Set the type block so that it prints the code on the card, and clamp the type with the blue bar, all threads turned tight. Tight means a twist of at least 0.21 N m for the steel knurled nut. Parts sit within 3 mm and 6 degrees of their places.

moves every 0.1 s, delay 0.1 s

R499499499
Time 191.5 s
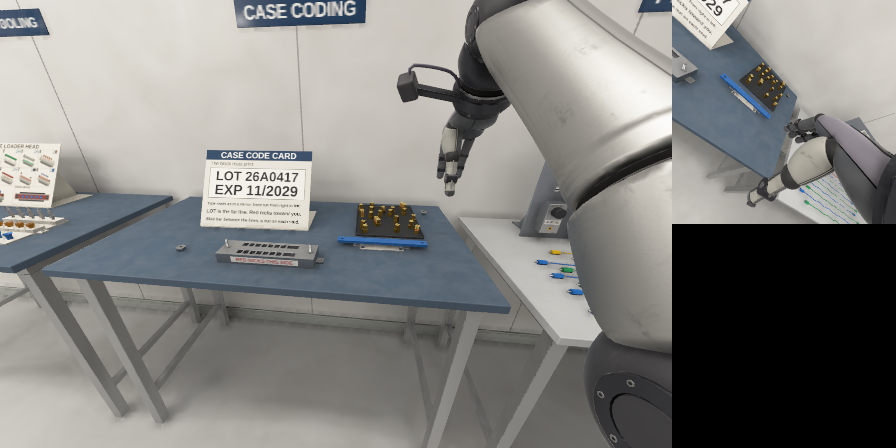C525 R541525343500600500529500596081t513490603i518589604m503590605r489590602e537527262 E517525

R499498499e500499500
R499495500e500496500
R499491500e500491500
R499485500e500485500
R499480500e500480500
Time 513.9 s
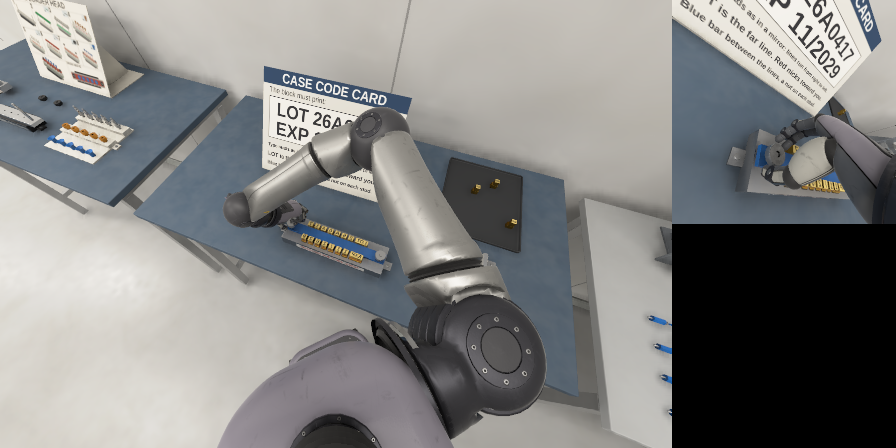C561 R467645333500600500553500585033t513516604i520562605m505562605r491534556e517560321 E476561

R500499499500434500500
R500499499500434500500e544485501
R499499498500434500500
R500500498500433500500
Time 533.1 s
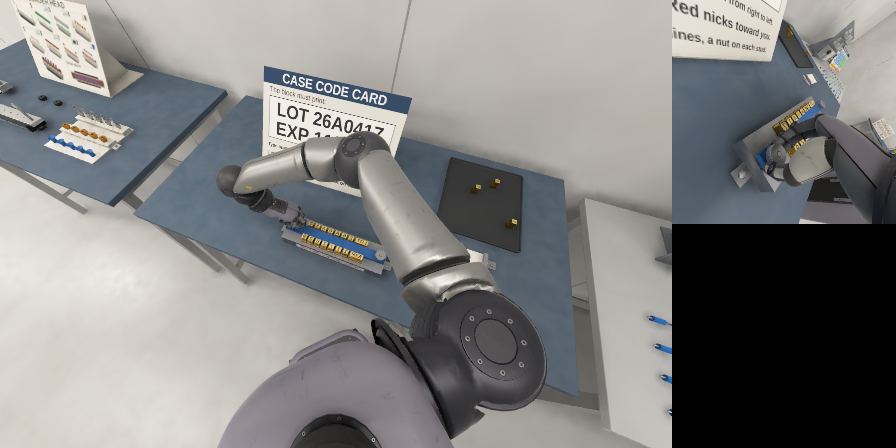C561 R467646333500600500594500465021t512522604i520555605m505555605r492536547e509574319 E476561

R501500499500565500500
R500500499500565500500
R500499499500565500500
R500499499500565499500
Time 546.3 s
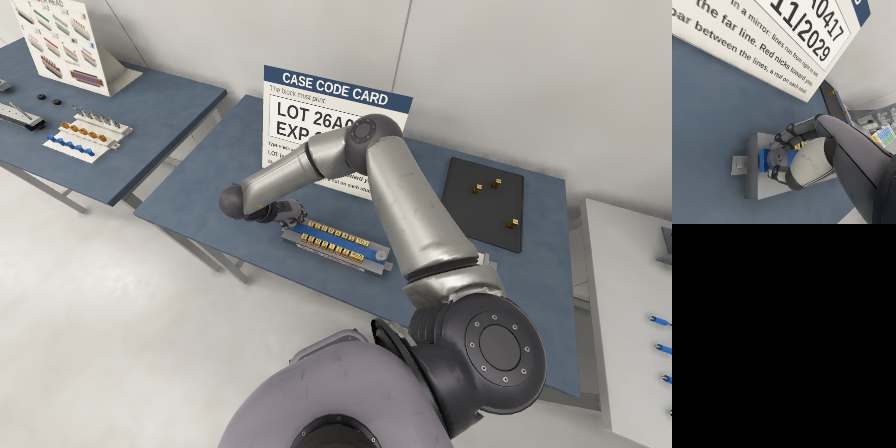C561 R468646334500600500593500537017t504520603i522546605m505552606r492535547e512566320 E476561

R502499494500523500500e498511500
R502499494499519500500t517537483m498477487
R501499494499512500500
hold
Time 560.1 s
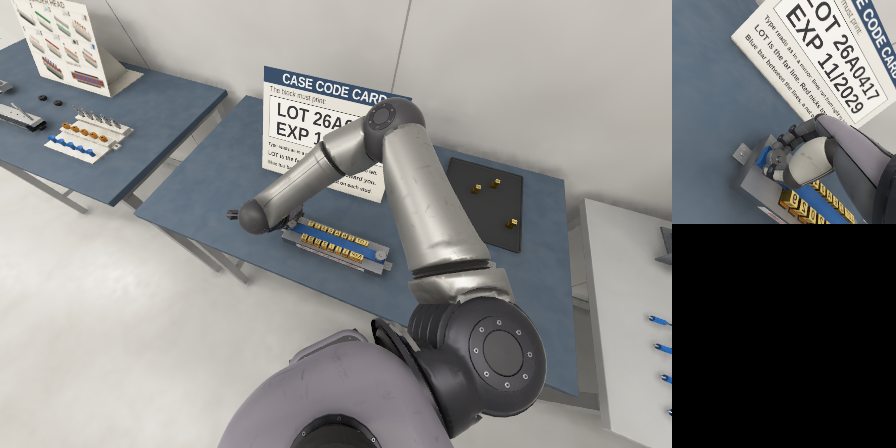C561 R467646335500600500544500590018t512519604i520547605m501551605r492534553e518560321 E476561

R504499498500519500500t505538483i495481491r500500498
R504499497500522500500i494482491m500479489r500500498
R504499497500523500500
R505499496500523500500t509539482m498479488r500500498
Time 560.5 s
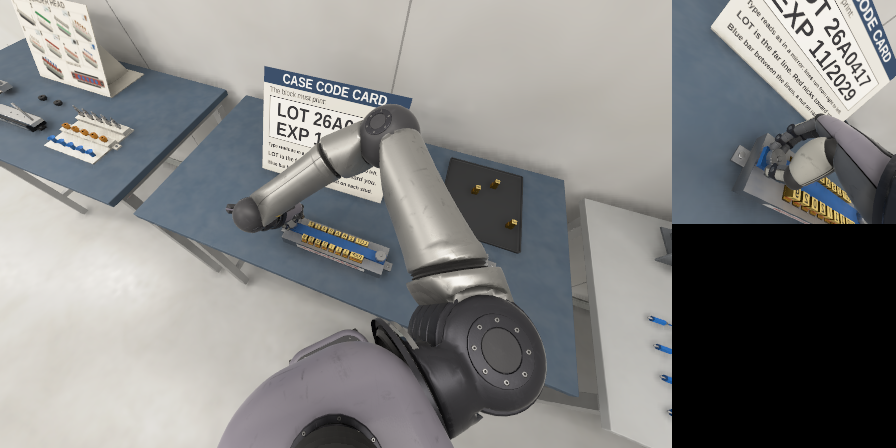C561 R467646334500600500562500579018t508519604i521546605m505552606r492534550e517563321 E476561

R504499496500523500500
R504499496500523500500
R503499496500524499500t512538483r500501498
R503499496499524499500t514538483
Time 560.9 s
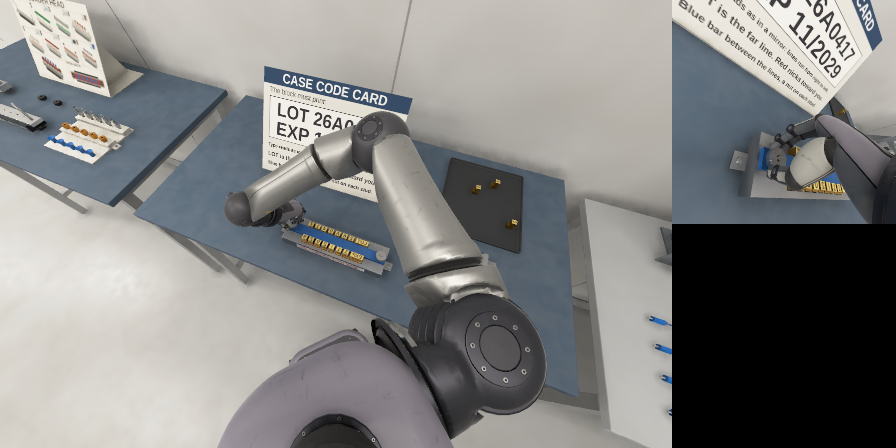C561 R468646334500600501583500556017t505520603i522545605m507552606r492534548e514566320 E476561

R503499495499524500500
R504499495499523500500t518538482i494483491m496477487r500501499
R504499493500523500500
R504499493500523499500
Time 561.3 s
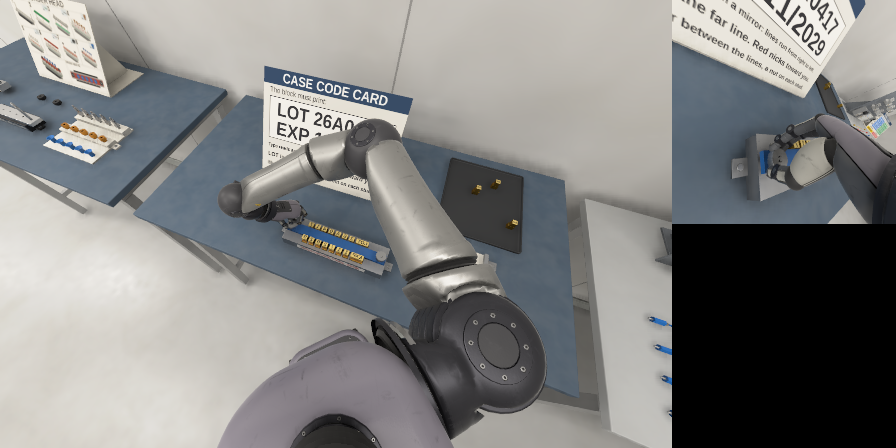C561 R468646334500600500594500534016t507520604i521543604m507553606r492535547e512568319 E476561

R504499492499519499500
R502498489498511500500t498528485i496486493m497478489
Rt496520489i497485493m498483491
Rt495520489i496484492m498485492
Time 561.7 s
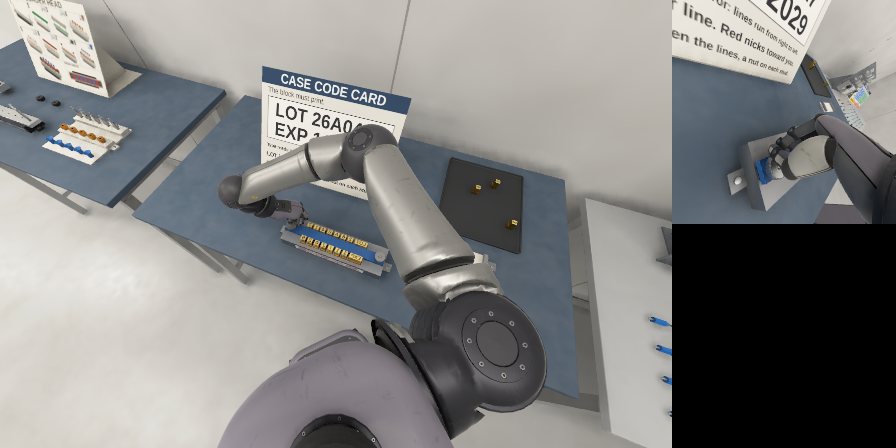C561 R469646334501600500599499514000t523539599i519540604m505543603r492536547e510570320 E476561

Rt495521487i494482491m498484491
Rt496521488i495483492m498483491
R493498494t495518491i496485493m498485492r500500501
R493496494t493508498i498493497m499493497r500499504
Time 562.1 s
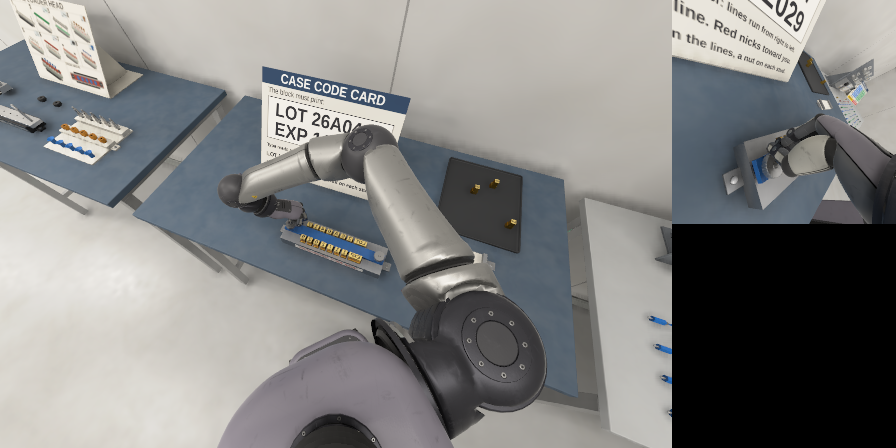C561 R469646334501600500599499514000t526540600i520541605m505543605r492536547e510570320 E476561

R493494494t491495504i501506501m500502500r500497506
R494492494500500501500t490491505i501507500m500504500r500497506
R494490494i500504500r500499505e497490499
R497490495t488489504e498488499
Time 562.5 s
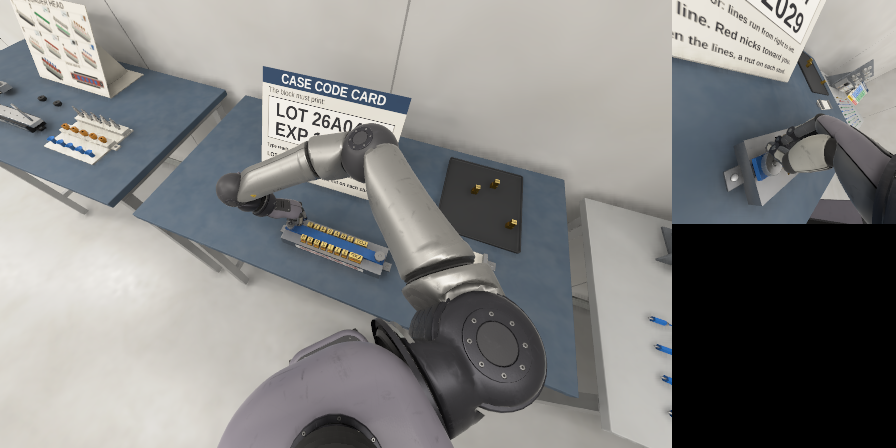C561 R469644333500600500599500514000t526539601i521547606m506549606r492533553e511568320 E476561

R498493495t486488504r500501502e498491499
R500494499t493496501e499495500
Rt497500500e500498500
Rt500503499
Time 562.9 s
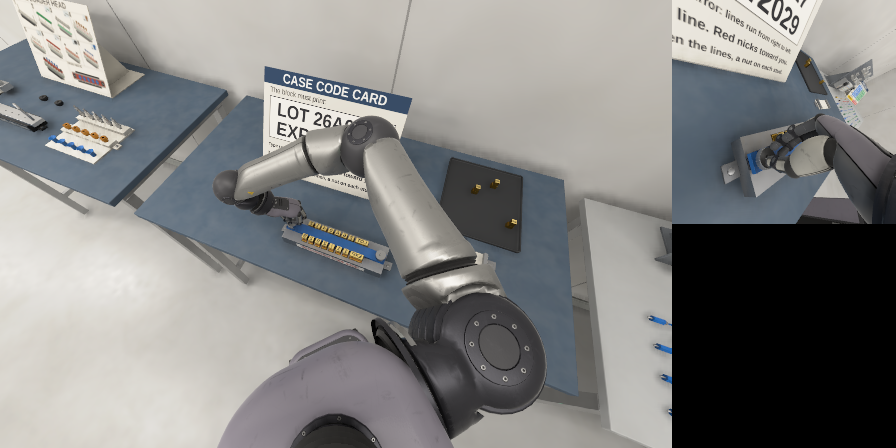C561 R468642333500600500599500514007t512528605i520548606m505548605r492534555e511566320 E476561

Rt501502499
hold
hold
Ri500501499
R499498499t500491500i500509499m500509500
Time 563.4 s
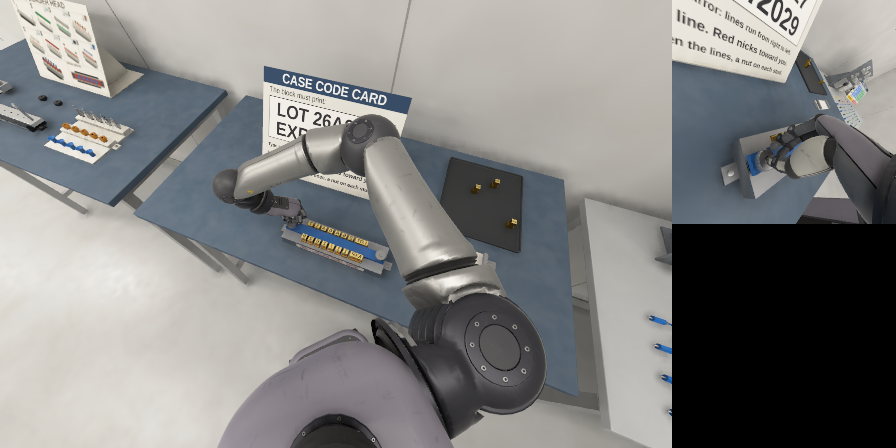C561 R468641333500600500599500514005t513530604i520548605m505548605r492534555e511565320 E476561

R499496499t500483500i500517500m500517500
R499488499t500484500i500516500m500516500
R501479498e501483499
R504468494e504469497
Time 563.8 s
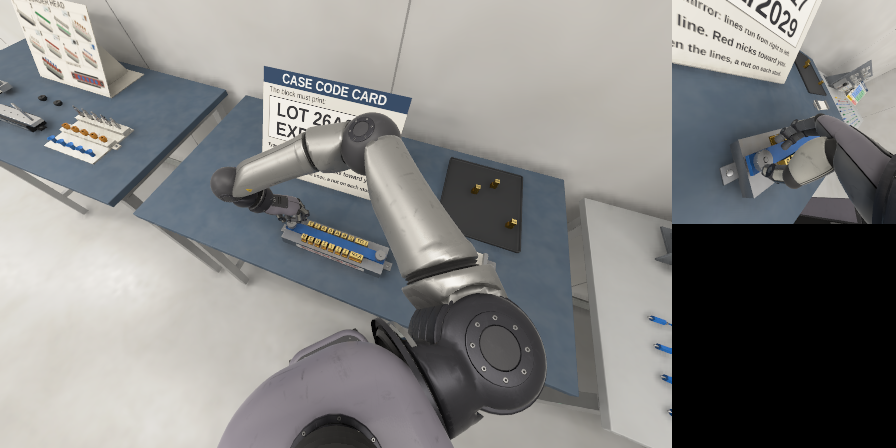C561 R468638333500600500599500514037t512515605i520564605m506564605r492534555e511563320 E476561

R508461489e507460495
R514460481e514460495
R519464475e519464495
R521471473e521474497
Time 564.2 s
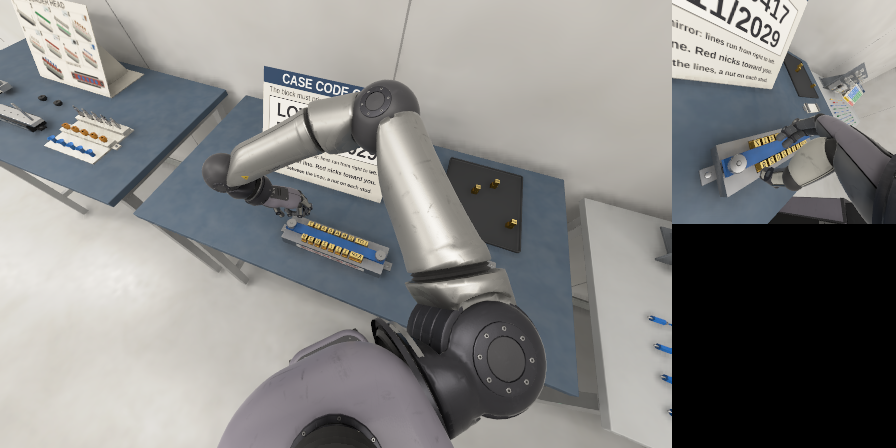C561 R473623327500600500599500514039t512513604i520565605m506565605r492534555e515549319 E476561

R519479476
R512488483
hold
R501498497
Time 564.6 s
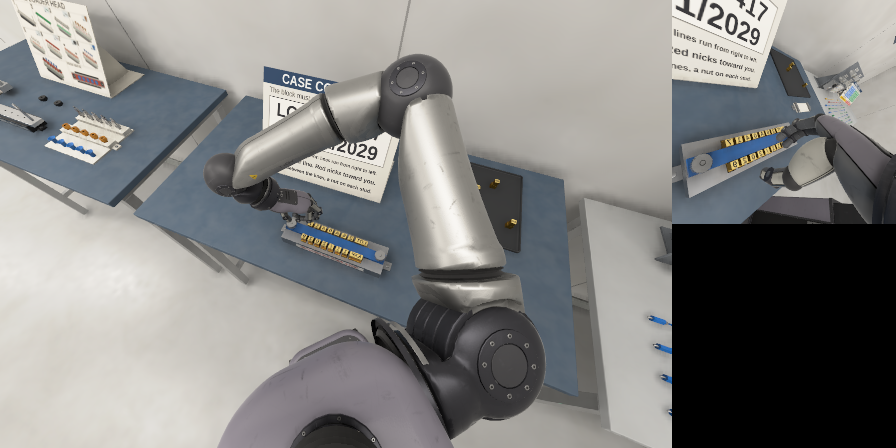C561 R477619322500600500599500514039t512513604i520565605m506565605r492534555e520545318 E476561

hold
hold
hold
hold
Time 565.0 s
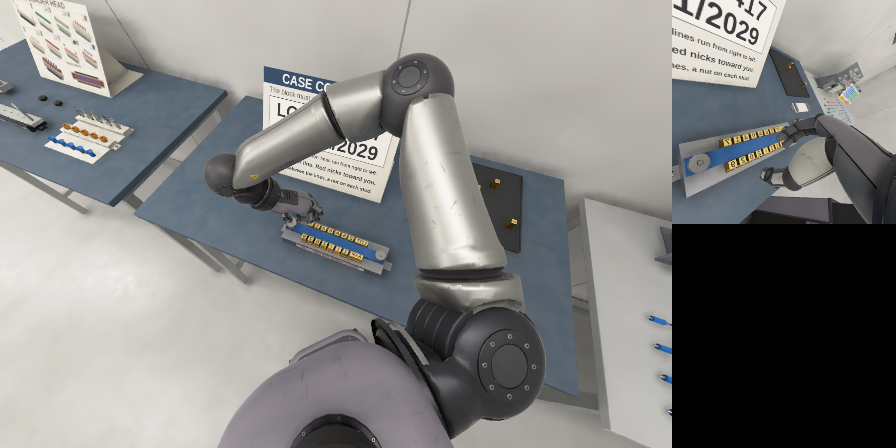C561 R478619322500600500599500514039t512513604i520565605m506565605r492534555e521545318 E476561

hold
hold
hold
hold
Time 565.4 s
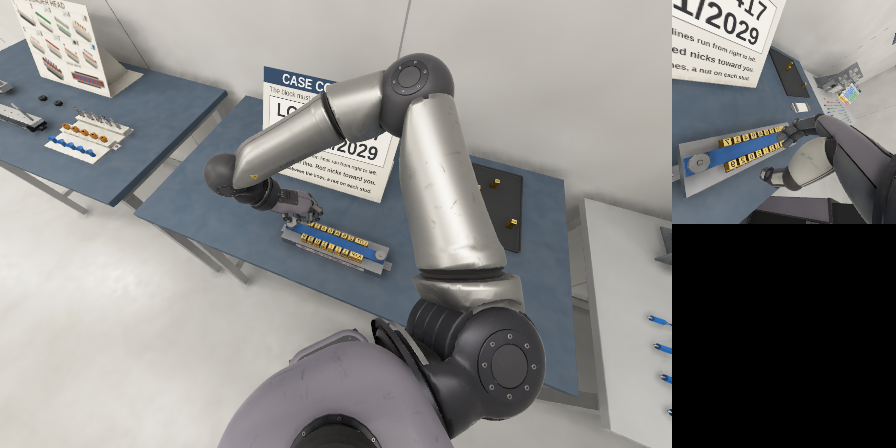C561 R478619322500600500599500514039t512513604i520565605m506565605r492534555e521545318 E476561

hold
hold
hold
hold
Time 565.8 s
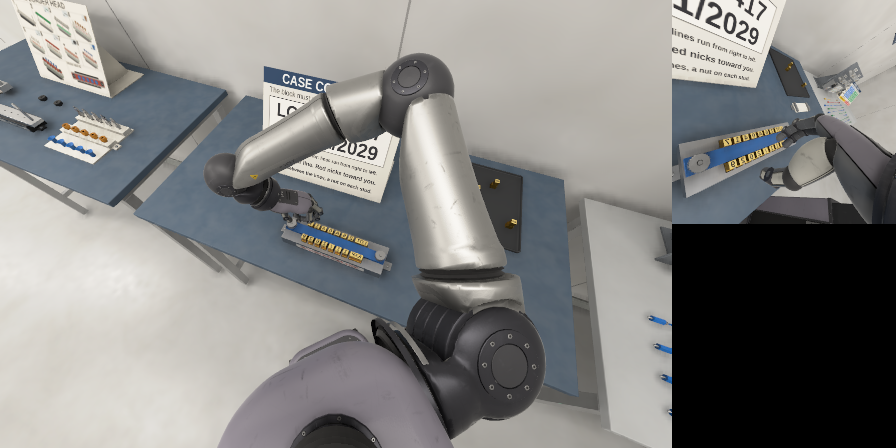C561 R478619322500600500599500514039t512513604i520565605m506565605r492534555e521545318 E476561

done
